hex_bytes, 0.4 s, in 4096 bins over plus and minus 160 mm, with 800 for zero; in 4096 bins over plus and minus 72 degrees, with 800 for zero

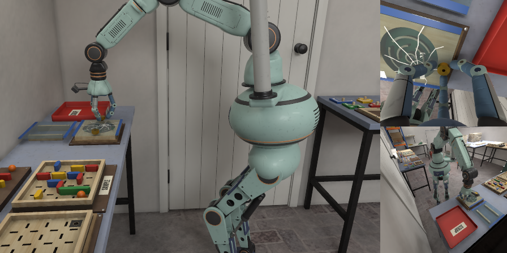R -348 405 1227, 0 100 0, 18 0 98, 31, tips 0 -24 147, 21 12 147, -21 12 147. Base. Camera 457, 1 34 94, 100 -2 0

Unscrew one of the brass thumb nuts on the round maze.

7FE80180E8017FCD9CDBC8008418007BF7DF8028437DB801800800800
